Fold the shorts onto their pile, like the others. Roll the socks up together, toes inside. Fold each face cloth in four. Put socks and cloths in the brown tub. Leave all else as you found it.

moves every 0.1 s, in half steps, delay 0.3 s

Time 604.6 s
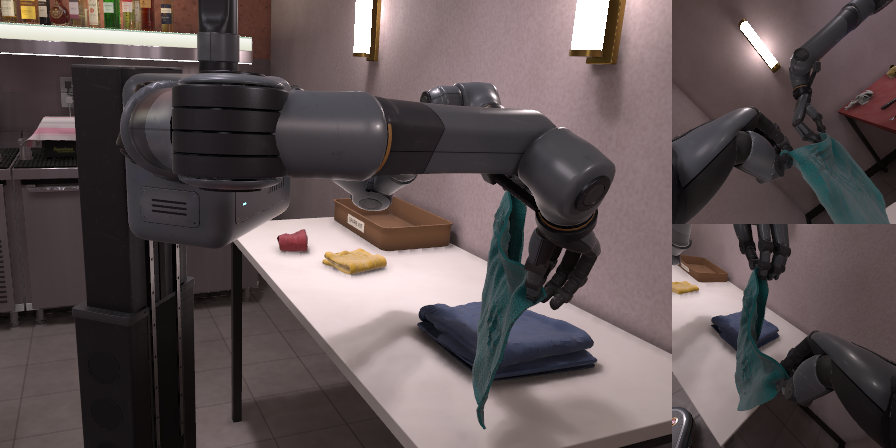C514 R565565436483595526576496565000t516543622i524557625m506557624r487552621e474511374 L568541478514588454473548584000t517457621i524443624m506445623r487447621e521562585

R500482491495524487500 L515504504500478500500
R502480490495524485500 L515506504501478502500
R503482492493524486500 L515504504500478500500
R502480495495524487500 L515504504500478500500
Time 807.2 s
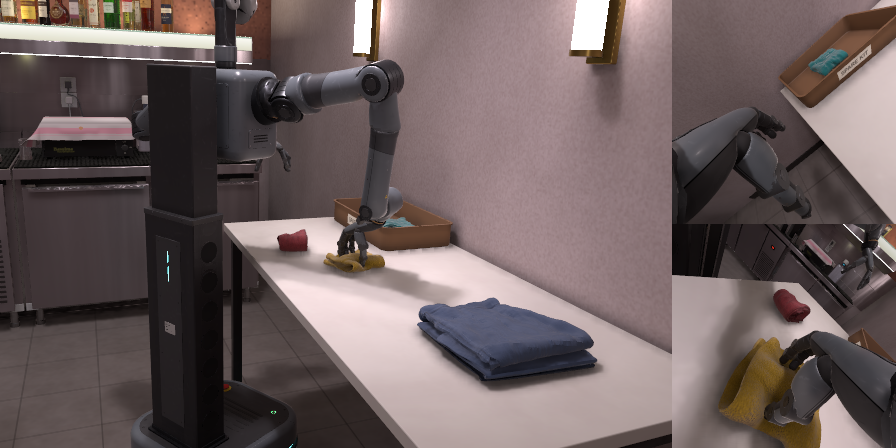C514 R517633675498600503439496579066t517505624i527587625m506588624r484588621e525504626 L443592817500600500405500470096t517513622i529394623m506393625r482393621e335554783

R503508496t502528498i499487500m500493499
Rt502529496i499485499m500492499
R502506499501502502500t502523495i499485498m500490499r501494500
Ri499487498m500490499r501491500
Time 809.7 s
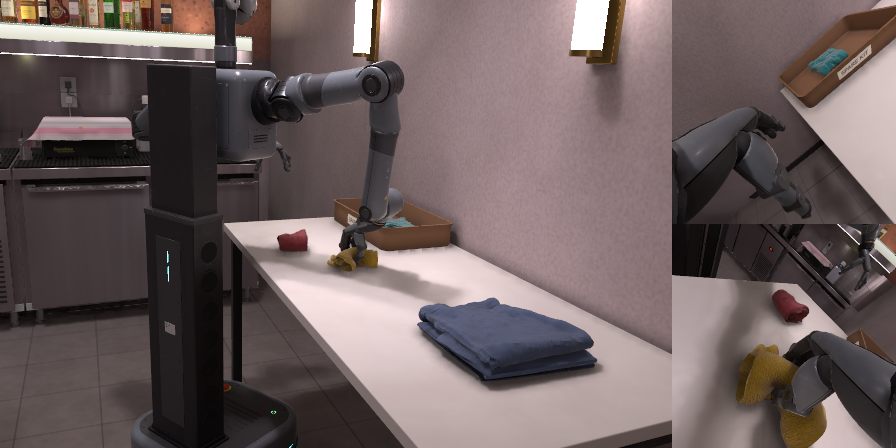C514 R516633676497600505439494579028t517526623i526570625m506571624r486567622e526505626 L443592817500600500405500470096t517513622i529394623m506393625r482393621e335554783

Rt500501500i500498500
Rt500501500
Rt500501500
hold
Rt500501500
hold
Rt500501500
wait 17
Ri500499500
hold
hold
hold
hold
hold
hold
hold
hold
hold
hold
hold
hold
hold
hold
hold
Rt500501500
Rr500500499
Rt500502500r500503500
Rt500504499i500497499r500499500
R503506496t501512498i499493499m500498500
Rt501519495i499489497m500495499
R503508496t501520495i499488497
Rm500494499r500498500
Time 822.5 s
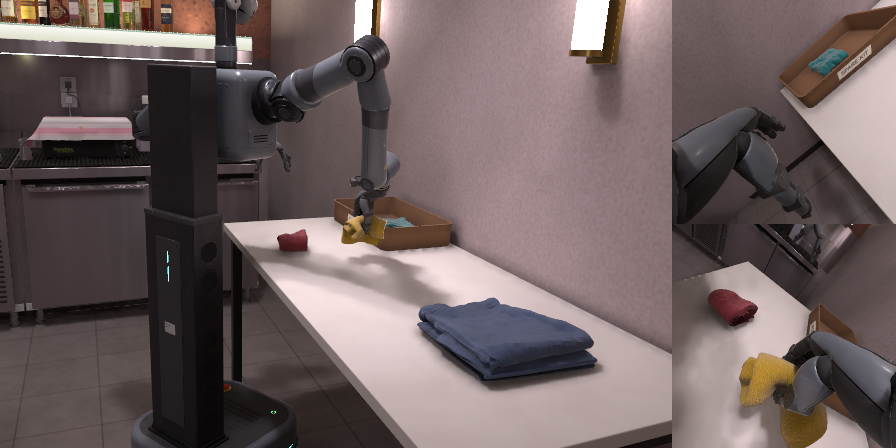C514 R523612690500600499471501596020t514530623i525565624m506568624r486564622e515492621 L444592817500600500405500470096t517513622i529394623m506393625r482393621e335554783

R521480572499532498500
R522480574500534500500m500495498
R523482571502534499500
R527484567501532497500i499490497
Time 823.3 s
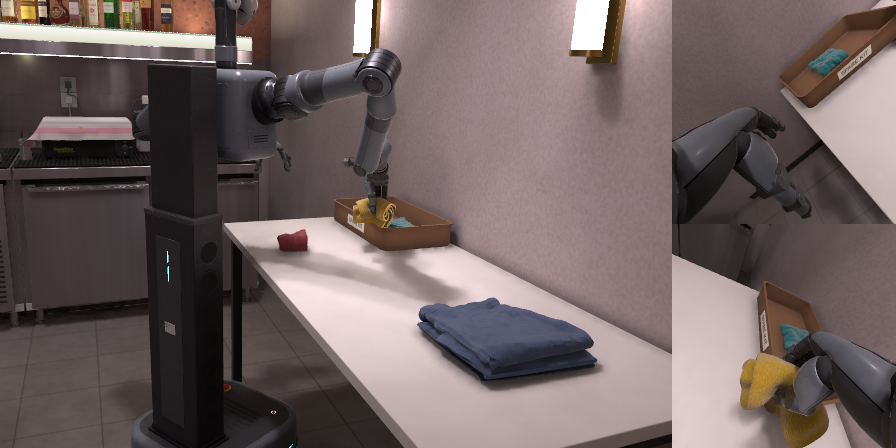C514 R532603721500600499522501597020t512530622i525565624m506567624r486564621e525500627 L444592817500600500405500470096t517513622i529394623m506393625r482393621e335554783

R527496545504532496500t507518495
R526498543505534497500
R527496540505532497500
R529498539503532496500
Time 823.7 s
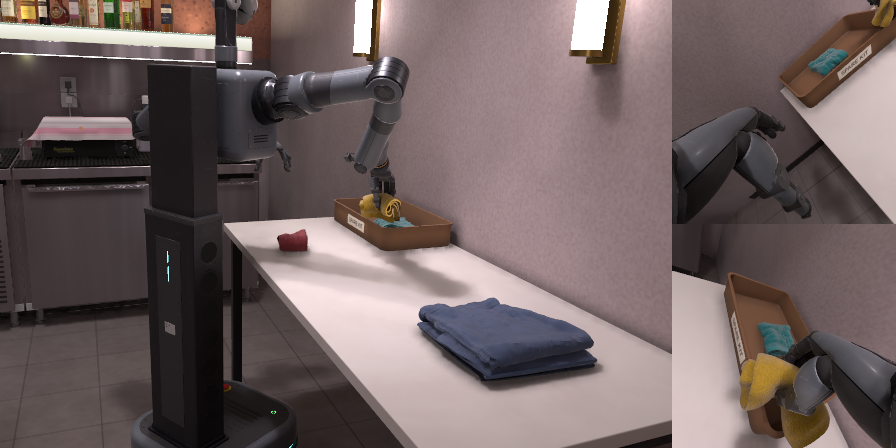C514 R538602732502600500545499589019t511530622i525564624m506567624r486564621e531504635 L444592817500600500405500470096t517513622i529394623m506393625r482393621e335554783

R531498536502532495500m500494498r500497499
R534498532504532496500
R539500525506530495500
R544502520506528490500e512514532
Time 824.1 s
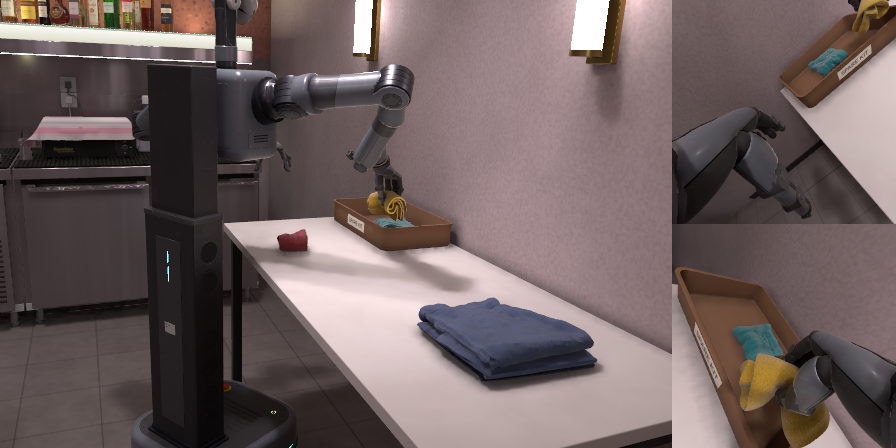C514 R544601740503600503562496578019t511530622i525564624m506567624r486564621e536509643 L444592817500600500405500470096t517513622i529394623m506393625r482393621e335554783

R546506515509524487500e509514531
R549508513510520484500
R555514508511520481500i499490497
R558520504510520479500
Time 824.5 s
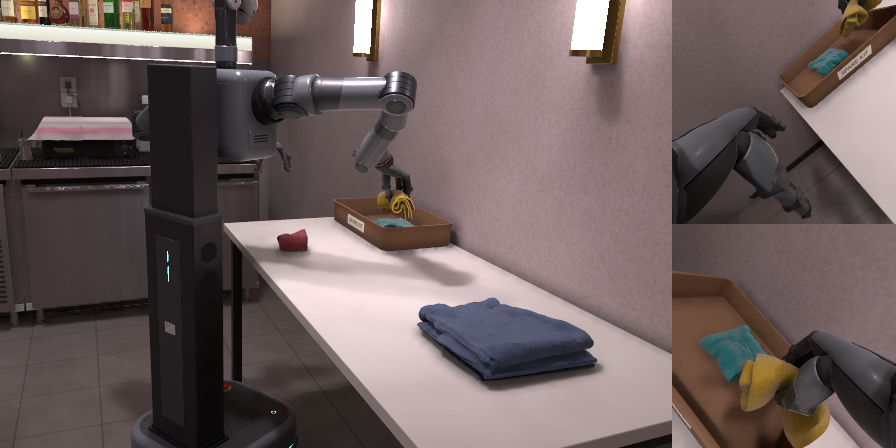C514 R553602747509599505580490560019t511530622i525564624m506567624r486564621e539512651 L444592817500600500405500470096t517513622i529394623m506393625r482393621e335553783

R560524499511518481500r500497500
R559522497511516481500
R538514496507510487500
R513504498503504496500
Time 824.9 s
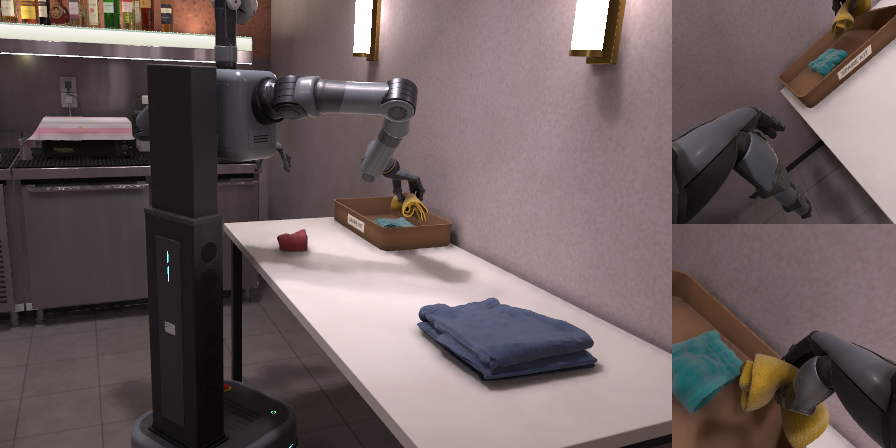C514 R565604749523597510585475546019t512531622i525564624m506567624r486564621e540517656 L444592817500600500405500470096t517513622i529394623m506393625r482393621e335554783

Rr500497499
hold
hold
R500500500
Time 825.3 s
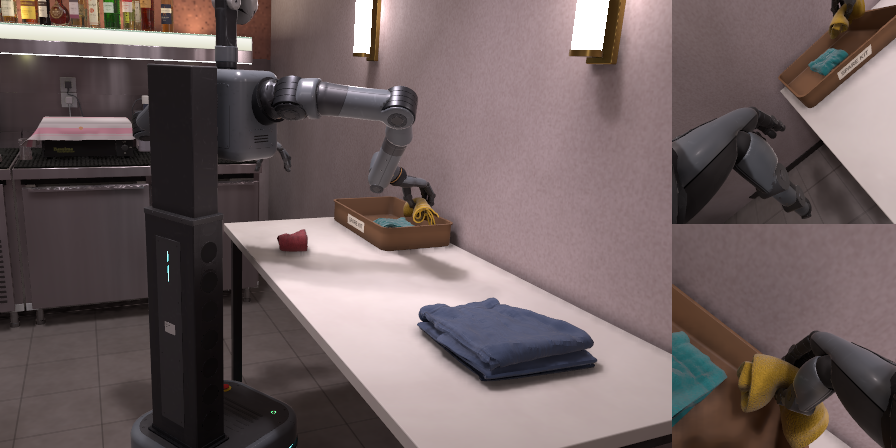C514 R574608749531594513586466538018t512531622i525564624m506567624r486564622e541522658 L444592817500600500405500470096t517513622i529394623m506393625r482393621e335554783

hold
hold
hold
hold
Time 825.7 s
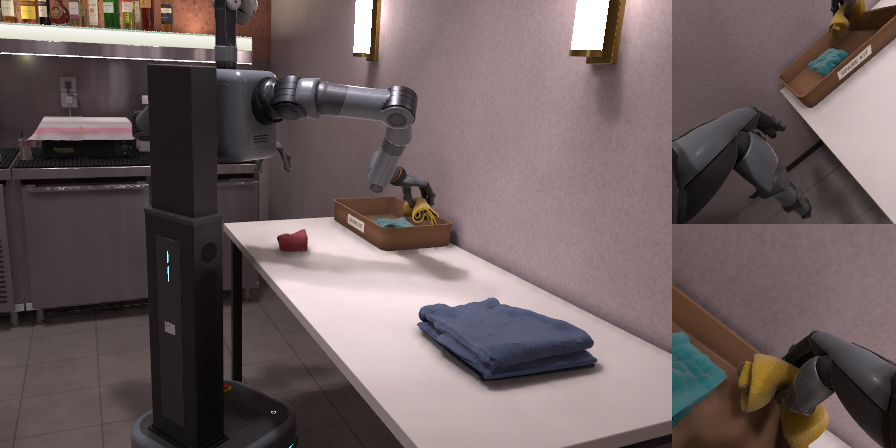C514 R574607749531594513586466538018t512531622i525564624m506567624r486563622e541521658 L444592817500600500405500470096t517513622i529394623m506393625r482393621e335554783

hold
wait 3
R500500500501502497500
hold
hold
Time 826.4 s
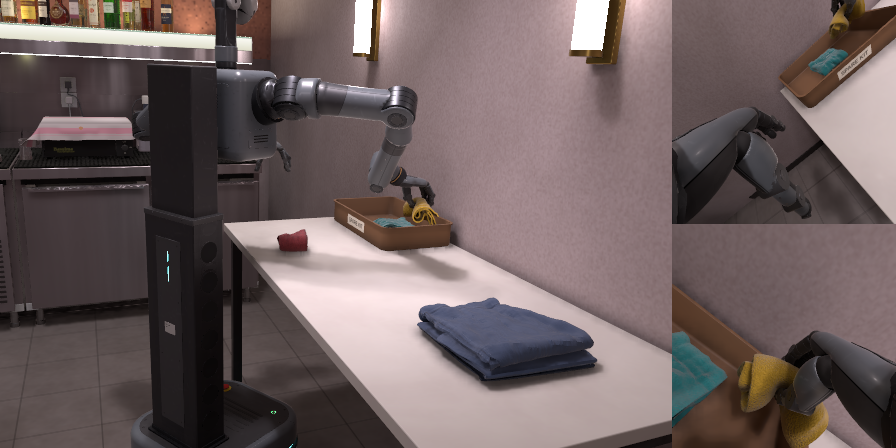C514 R574608749531594513586466538018t512531622i525564624m506567624r486563622e541521658 L444592817500600500405500470096t517513622i529394623m506393625r482393621e335554783

hold
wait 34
R510518506502502499500
R517538512503502496500
R518546513504502494500
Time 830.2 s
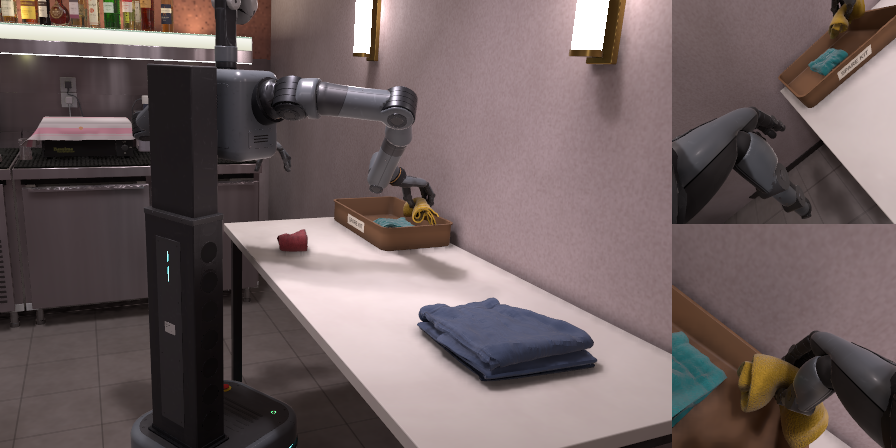C514 R574608749532594513586465538018t512531622i525564624m506567624r486563622e541522658 L444592817500600500405500470096t517513622i529394623m506393625r482393621e335554783

R514542511504502494500e500528527
R507534505504504494500
R504528504505504493500
R497526499503502496500
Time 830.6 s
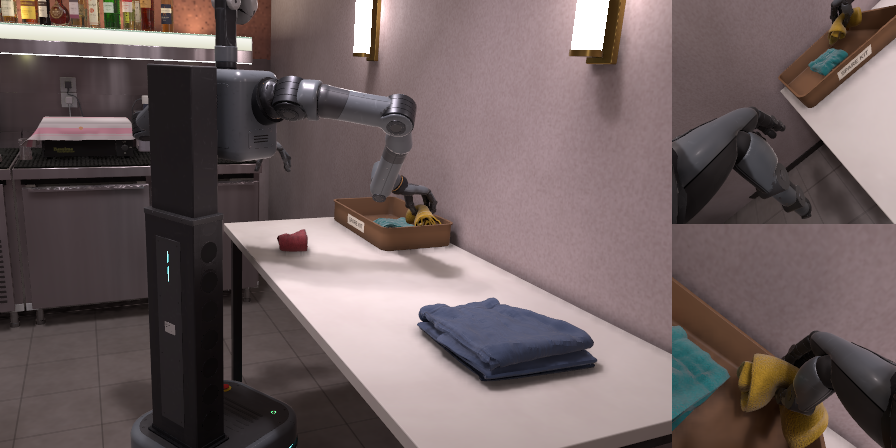C514 R577614751534593514585463537018t512531622i525565624m506567624r486563622e541527662 L444592817500600500405500470096t517513622i529394623m506393625r482393621e335554783

R494522496
R486518494
R479516490499502503500
R475514490
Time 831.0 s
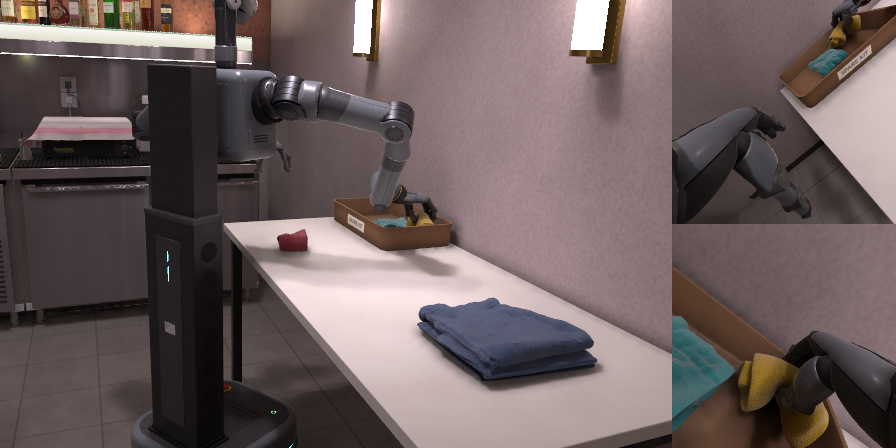C514 R578622752538591515585460534018t512531622i525565624m506567624r486563622e541532665 L444592817500600500405500470096t517513622i529394623m506393625r482393621e335554783

R472512489499500503500
R475510490498500505500
R477508489496500511500
R477508489496500513500
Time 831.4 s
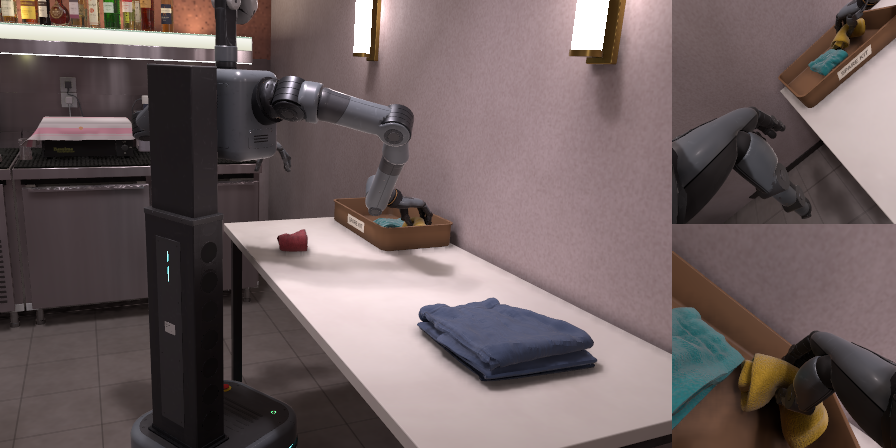C514 R573625750536592514586461534018t512531622i525565624m506567624r486563622e540534665 L444592817500600500405500470096t517513622i529394623m506393625r482393621e335554783

R477508489494502514500
R476508492494502514500e503486501
R477506494494500514500r500497499
R483504493495500516500i499490498
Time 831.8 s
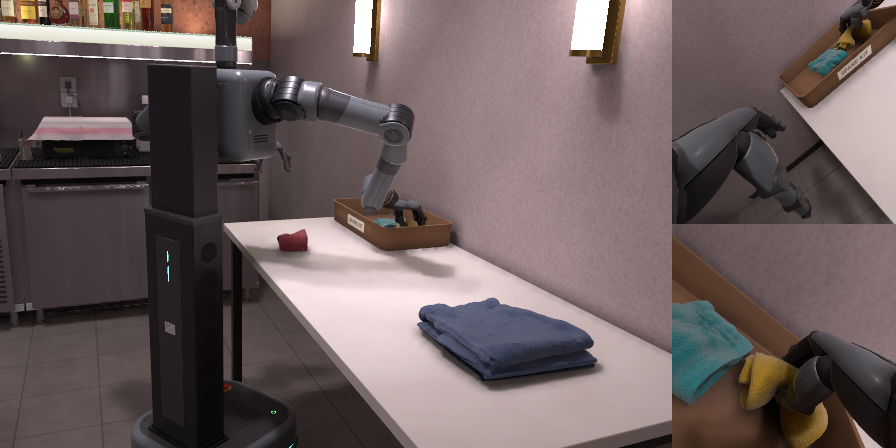C514 R568627748529595512588469536018t512531622i525564624m506567624r486563622e540533663 L444592817500600500405500470096t517513622i529394623m506393625r482393621e335554783

R487504493494502519500
R489502496492502520500
R492502497492500520500t506519494i499490497m500495499r500497500
R495502498t506520494m500495499
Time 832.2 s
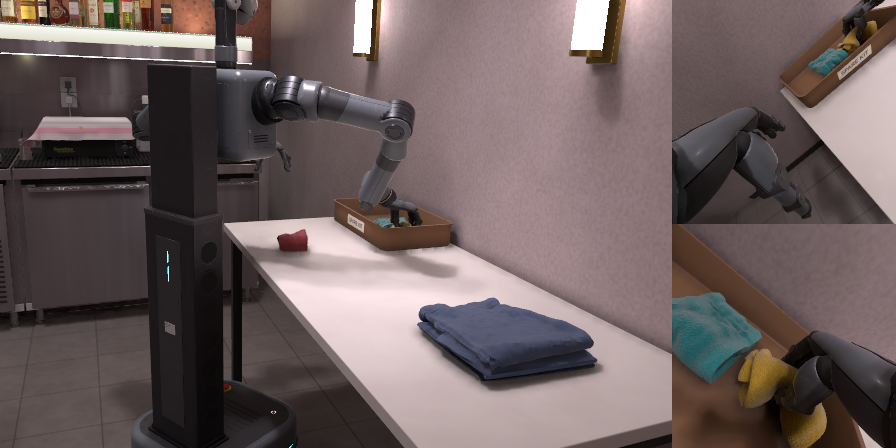C514 R563629746518598507591481537018t512530623i525563624m506566624r486562621e541531663 L444592817500600500405500470096t517513622i529394623m506393625r482393621e335554783

hold
Rm500495499
Ri499490497
hold
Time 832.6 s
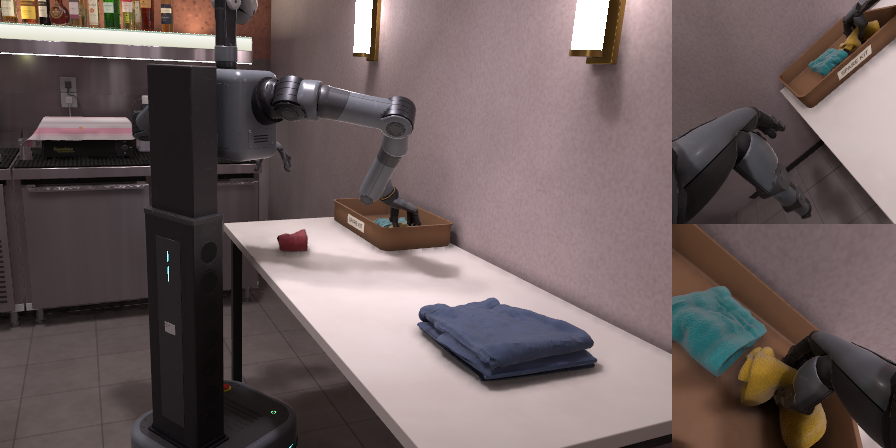C514 R561629746507600503592492537018t513529623i525562624m506565624r486561622e541528663 L444592817500600500405500470096t517513622i529394623m506393625r482393621e335554783

Rr500498499
Rt506521494
R501502497
hold
Rm500495499
R500502500r500497500
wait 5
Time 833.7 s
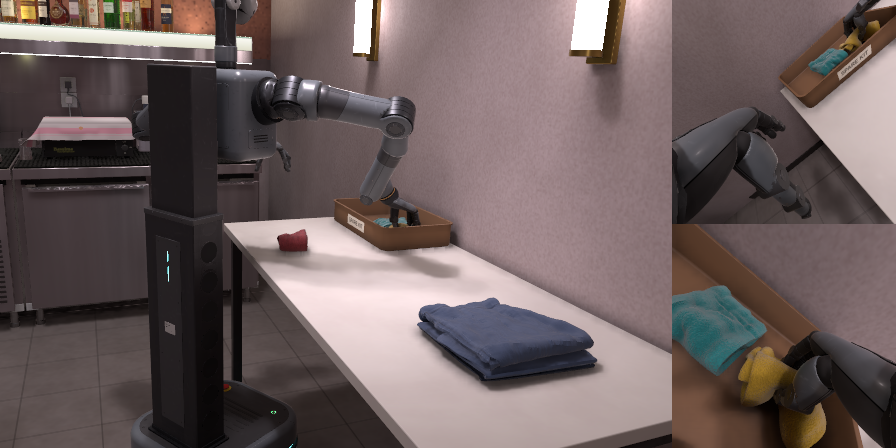C514 R561629745507600503592492537018t513529623i525562624m506564624r486560622e541529663 L443592817500600500405500470096t517513622i529394623m506393625r482393621e335554783

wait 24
R496502502501500497500
R492504502502500495500
R488506504503500492500
R488506504503500492500i499489497
Rt506521493
R496504502502502499500m500494498
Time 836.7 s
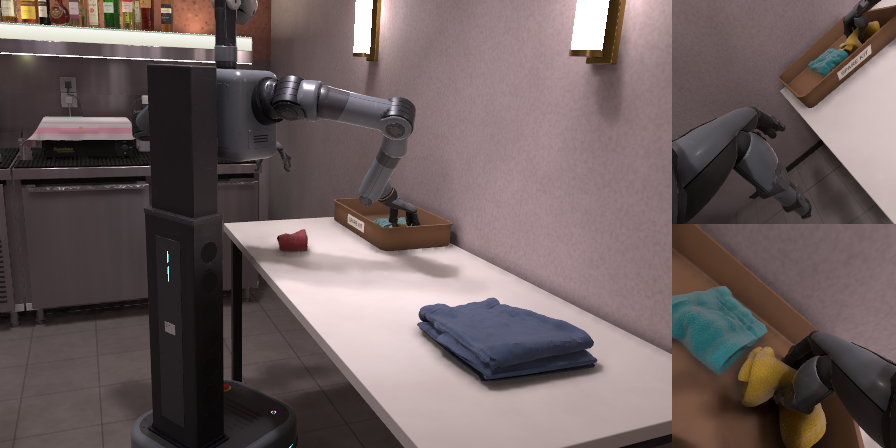C514 R561630746509600503592490538018t513529623i525562624m506564624r486560622e541529663 L444592817500600500405500470096t517513622i529394623m506393625r482393621e335554783

Rt506522493
hold
hold
hold
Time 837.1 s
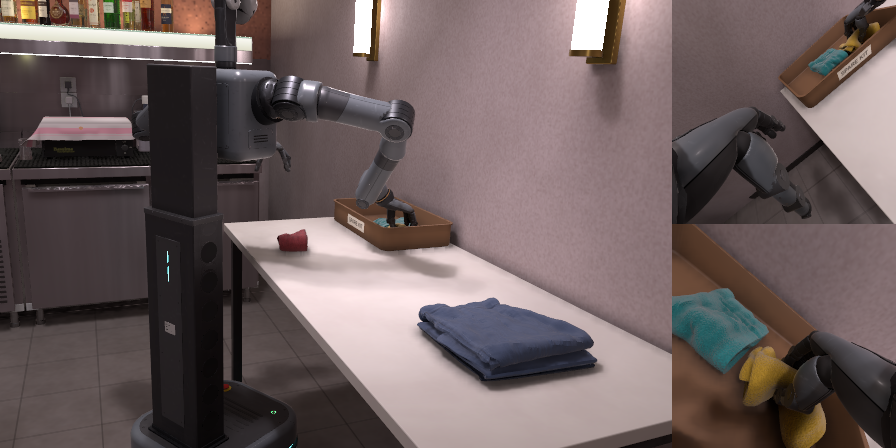C514 R560630746514599505592485537017t513530623i525562624m506564624r486560622e541531663 L443592817500600500405500470096t517513622i529394623m506393625r482393621e335554783

hold
hold
hold
R500506500
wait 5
R498506501
hold
hold
hold
hold
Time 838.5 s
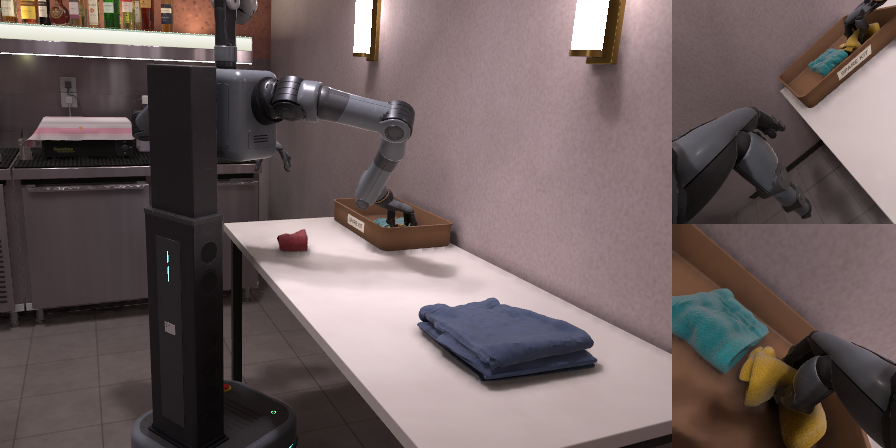C514 R560630746514599505592485537017t513530623i525562624m506564624r486560622e541531663 L443592817500600500405500470096t517513622i529394623m506393625r482393621e335554783

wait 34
R500502500497500504500
R501504502496500509500
R501506502496500513500t506519494i499490497m500495498
R503504501496500513500t505518495i499491497
R501504502496498513500t505516496i499492498m500496499r500498499
R500504500496498513500t505510498i500497499m500498500r500501499
R500504500496500513500t504500499i500505500m500503500r499508499
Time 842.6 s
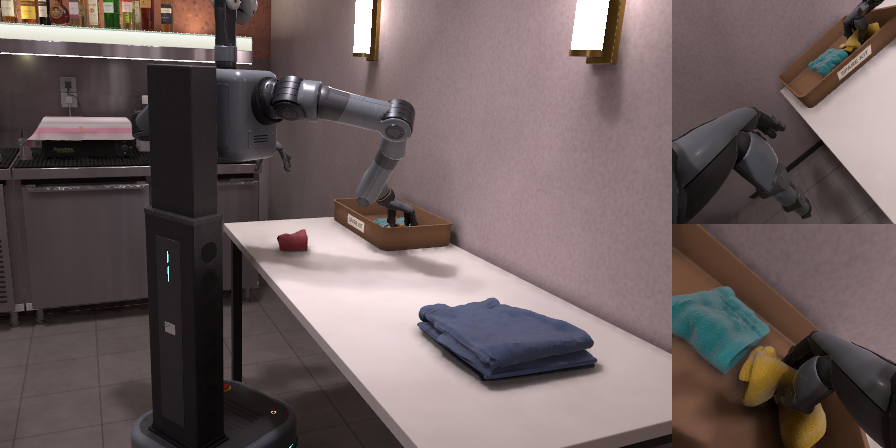C514 R560630746509599503592490537017t513529623i525562624m506564624r486560622e541530664 L443592817500600500405500470096t517513622i529394623m506393625r482393621e335554783

R501504502494500514500t504497500i501507501m500505501r499509500
R501504502495500512500i501506500r499508500
R501504502497500508500t503497500i501507501m500506501r499509500
R502502499498500505500t502497500i501507500m500506501r499508500
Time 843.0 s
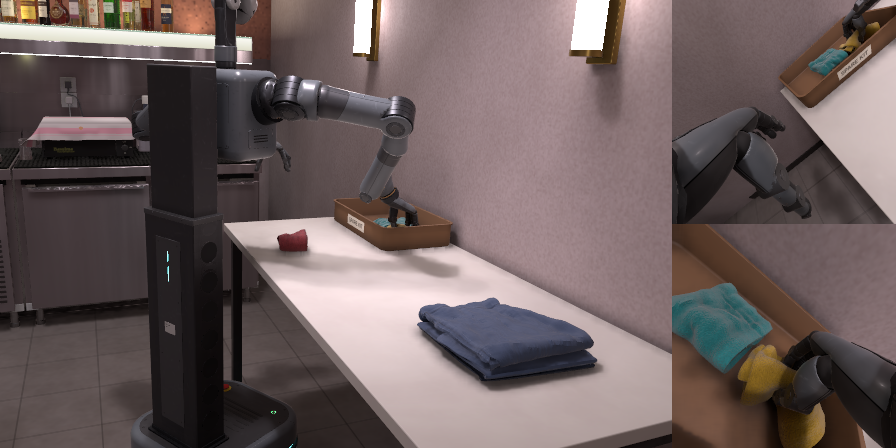C514 R560630746501600500592499538021t514527624i525563624m506565624r486562621e541528664 L443592817500600500405500470096t517513622i529394623m506393625r482393621e335554783

R502502499t502495499i501509500m500508500r499509500
R503502501499500503500t501497499
R503502501498500505500t501495499i501508500m500508500r499507500
Rt500495499i501508500m500508500r499506500
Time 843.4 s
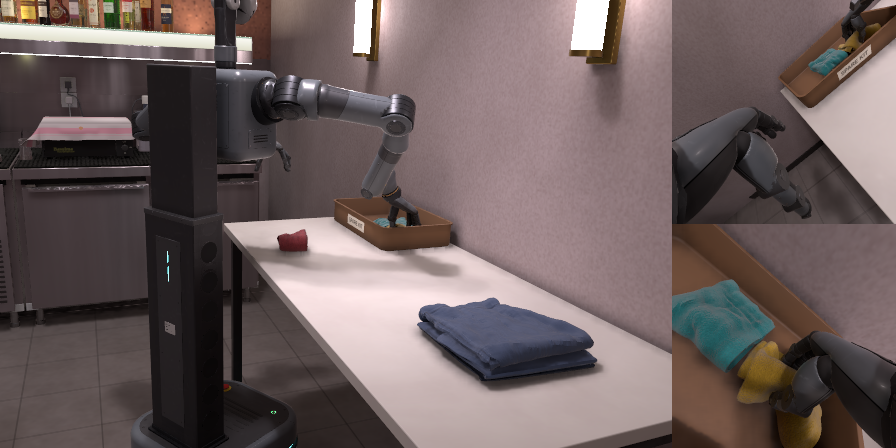C514 R560630746495600498592506538033t517522624i526570625m506571624r485572621e541527664 L443592817500600500405500470096t517513622i529394623m506393625r482393621e335554783

R503502501499500503500t500495500i501508500m500508500r499507500
R503502501497500504500t499495500i501509499m500509500r499507499
R504502500498500505500t499497501i501507500
Rt499496501i501508500m500508501r499506499
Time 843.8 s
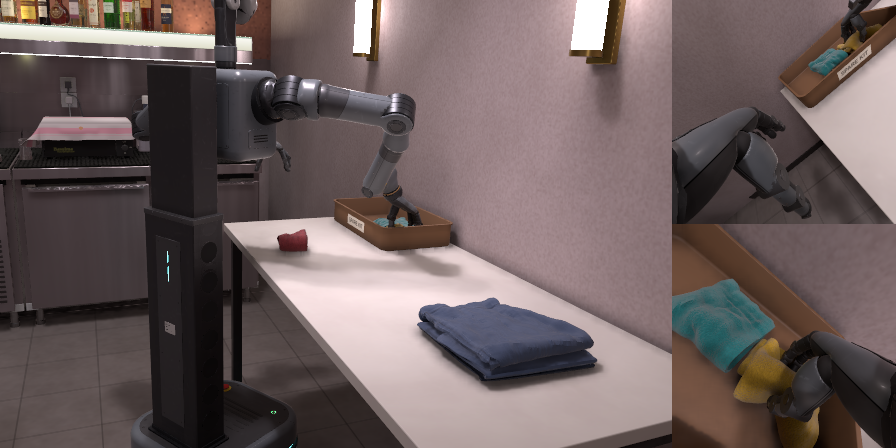C514 R560630746493600497592508538046t518516623i526578624m506579624r484580621e541527664 L443592817500600500405500470096t517513622i529394623m506393625r482393621e335554783

R504502500499502503500r500504500
R503502501497502504500t500495500i501507500m500507500r499506500
R503502501498500505500m500505500r500504501
R504502500t500495500i501507500m500507500r500505501
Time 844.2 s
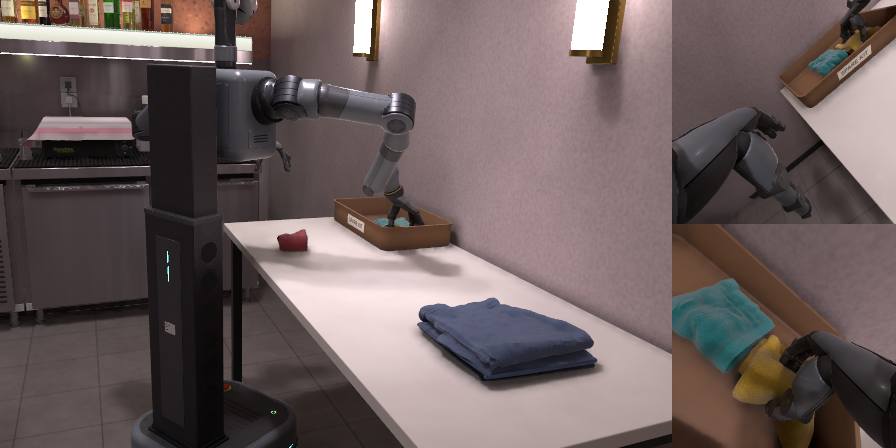C514 R560630746491599496592510539059t517511623i527586624m506586624r484587620e541526665 L443592817500600500405500470096t517513622i529394623m506393625r482393621e335554783

R504502500497500504500
R504502500497500504500t500495500i501506500m500506500r500504500
hold
R504504500499500503500t500495500i500505499m500505500r500505500
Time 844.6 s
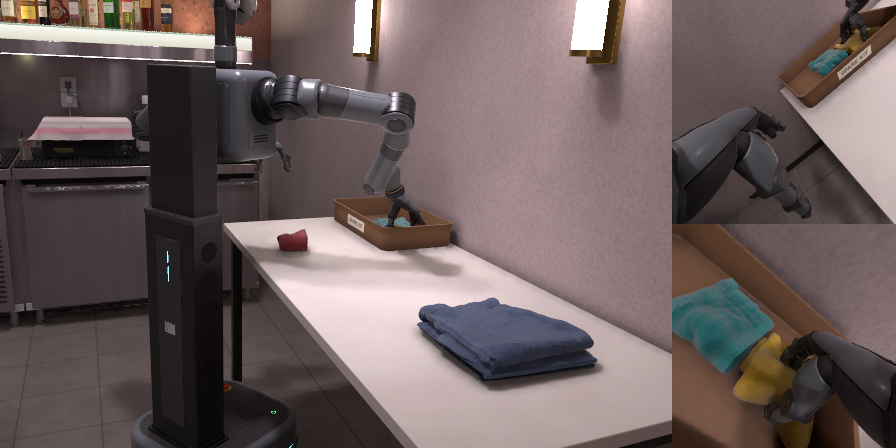C514 R560629747489599495592512538069t517507624i528592624m506592624r483592621e541526665 L443592817500600500405500470096t517513622i529394623m506393625r482393621e335554783

hold
R503502501t500495500i500505499m500505500r500505500
R504502503499500503500t500497500
R505502502t500496500i501506500m500506500r500505500
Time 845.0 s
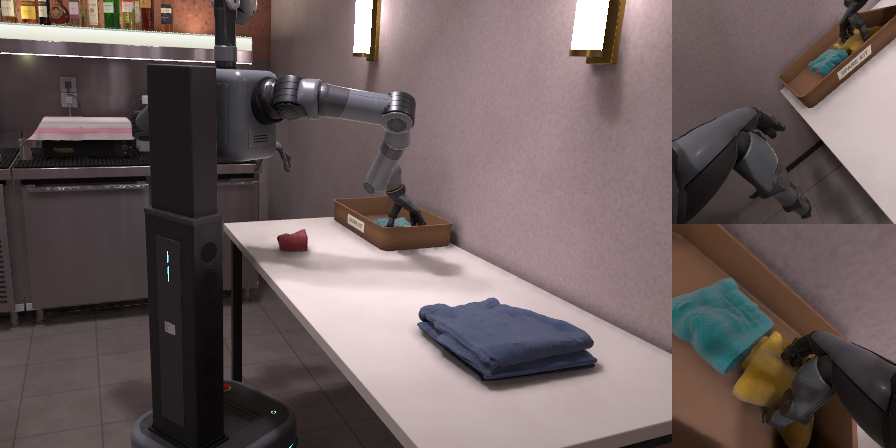C514 R560629747487599494591514538079t517502624i528596624m506597624r483596621e542525665 L443592817500600500405500470096t517513622i529394623m506393625r482393621e335554783

Ri500504500
R504504500499500503500m500503501r500502500
hold
Ri500499500m500499501r500499500
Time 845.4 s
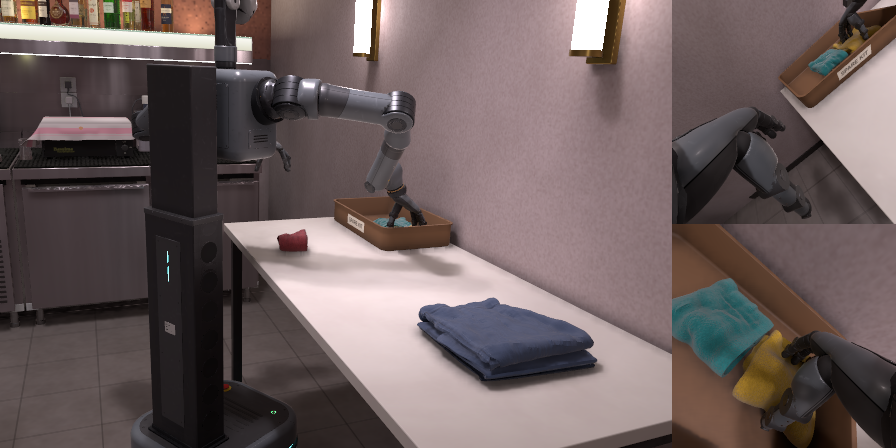C514 R561629747487599494591514538088t517497624i529601624m506601624r483601621e542525666 L443592817500600500405500470096t517513622i529394623m506393625r482393621e335554783

Rm500499500r500498500
Ri500498500m500498500
R500504500i500498501m500498500r500498500
Ri500498501m500498500r500498500
Ri500498501m500498500r500498500
